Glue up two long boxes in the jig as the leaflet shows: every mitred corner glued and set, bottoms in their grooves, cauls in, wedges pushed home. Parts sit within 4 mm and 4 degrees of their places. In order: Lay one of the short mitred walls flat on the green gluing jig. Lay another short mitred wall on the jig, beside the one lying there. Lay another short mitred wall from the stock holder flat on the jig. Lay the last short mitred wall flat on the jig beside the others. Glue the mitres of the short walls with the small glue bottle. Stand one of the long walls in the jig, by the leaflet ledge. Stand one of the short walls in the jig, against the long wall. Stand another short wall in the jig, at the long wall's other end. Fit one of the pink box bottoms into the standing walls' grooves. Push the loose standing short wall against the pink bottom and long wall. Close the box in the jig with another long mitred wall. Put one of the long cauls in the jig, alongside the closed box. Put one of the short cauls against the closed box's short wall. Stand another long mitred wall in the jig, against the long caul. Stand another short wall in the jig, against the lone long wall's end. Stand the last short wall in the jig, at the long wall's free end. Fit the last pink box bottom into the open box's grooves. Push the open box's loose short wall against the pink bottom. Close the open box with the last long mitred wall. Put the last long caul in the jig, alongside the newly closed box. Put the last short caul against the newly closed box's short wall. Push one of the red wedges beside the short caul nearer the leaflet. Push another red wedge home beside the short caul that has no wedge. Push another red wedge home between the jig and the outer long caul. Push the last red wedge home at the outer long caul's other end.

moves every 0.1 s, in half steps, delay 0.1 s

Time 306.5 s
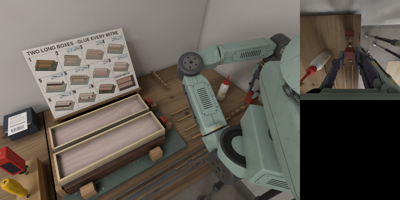C545 R621635402501600501542500409029e533592387

R405480445498534501500e417522469
R397494440499536503500e409538467
R397498440499536503500e412542464
R397498440499538503500e409526444
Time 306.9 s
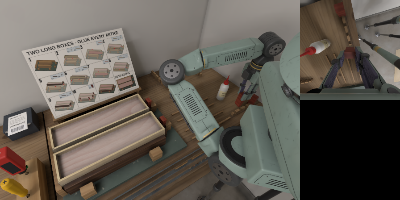C545 R598632389501600501515501401029e515598380

R397500440496538501500e408512425
R397500440496538501500e405500402
R397498440498538501500e411498389
R396498438499538503500e417506382
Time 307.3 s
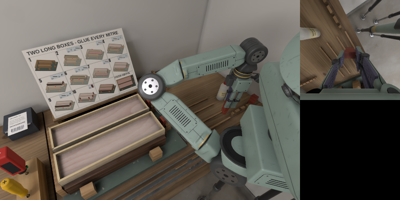C545 R580632378501600501492501400029e495599361

R396498438499538503500e422512369
R396498438498538501500e432516357
R396498438498538501500e443520346
R396498438498538501500e457526343
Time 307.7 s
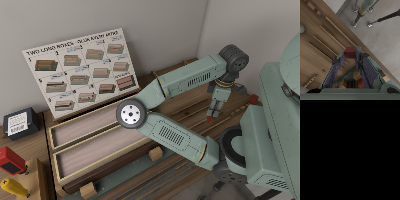C545 R558631366501600501466501406029e481603332

R398500439499538503500e471534346
R397498440499538503500e484540347
R396498438499538503500e499544350
R396498438498538501500e520530339
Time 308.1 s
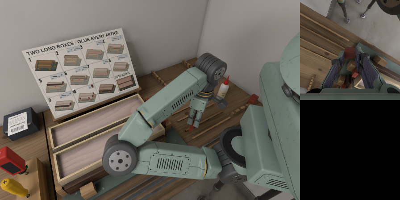C545 R537631353501600501442501418029e477612301

R397498440499538503500e542510330
R396498438499538503500e565494328
R398496439499538503500e576488349
R402498442499536503500e578486377
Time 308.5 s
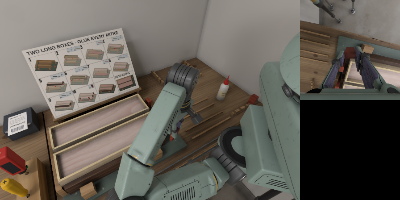C545 R517630341501600500423501437029e488613267

R408498448499532503500e569488404
R439498466501522502500e548488442
R469500482e531488469
R491500495499504503500
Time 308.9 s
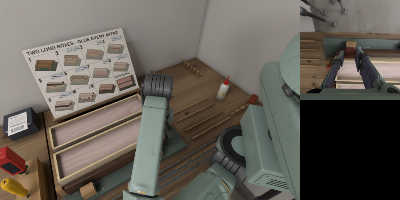C545 R503630333500600500413500450029e498611254

R497500499
hold
hold
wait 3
R500518500e513498484
